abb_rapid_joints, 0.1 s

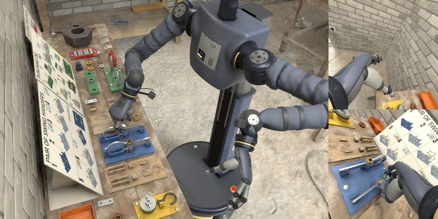R joints 40 25 -55 113 24 -84 42, 502 -39 59, 0 0 -100, 94 35 0, 5, tips 17 32 106, 19 60 109, 6 45 62, -10 43 56, -22 42 50. L joints 70 105 -76 136 35 -69 156, 447 483 247, 78 -13 -61, -4 -99 15, 96, tips 15 12 123, 21 -106 124, 4 -106 125, -13 -107 122, -28 -104 102. Torso joints 739. Base. Camera 864 797 1025, -41 -60 -69, -84 54 3
T_ROB_R: MoveAbsJ [40.0,25.5,-55.4,113.2,24.4,-83.8,41.9], vmax, fine, tool0;
T_ROB_R: g_MoveTo 4.8;
T_ROB_R: Set_thumb [17.5,32.5,106.5];
T_ROB_R: Set_index [19.0,59.8,108.5];
T_ROB_R: Set_middle [6.2,44.9,62.4];
T_ROB_R: Set_ring [-10.0,43.3,55.5];
T_ROB_R: Set_little [-21.9,41.8,50.4];
T_ROB_L: MoveAbsJ [69.9,105.0,-75.5,136.1,35.2,-68.6,156.1], vmax, fine, tool0;
T_ROB_L: g_MoveTo 96.0;
T_ROB_L: Set_thumb [15.0,12.0,123.1];
T_ROB_L: Set_index [21.1,-105.7,124.2];
T_ROB_L: Set_middle [4.0,-106.2,125.3];
T_ROB_L: Set_ring [-12.6,-106.9,121.5];
T_ROB_L: Set_little [-28.2,-104.4,102.2];
Set_torso [738.9];
Set_base [0.0,0.0,0.0];

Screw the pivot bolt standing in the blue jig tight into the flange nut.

T_ROB_R: MoveAbsJ [40.1,25.6,-55.4,113.1,24.7,-83.5,41.5], vmax, fine, tool0;
T_ROB_R: g_MoveTo 0.0;
T_ROB_R: Set_thumb [18.5,40.5,102.5];
T_ROB_R: Set_index [20.0,49.8,103.5];
T_ROB_R: Set_ring [-10.1,43.5,55.4];
T_ROB_R: Set_little [-21.5,41.8,50.4];
T_ROB_L: MoveAbsJ [69.9,104.9,-75.5,136.1,35.2,-68.6,156.1], vmax, fine, tool0;
Set_base [0.2,0.0,0.0];
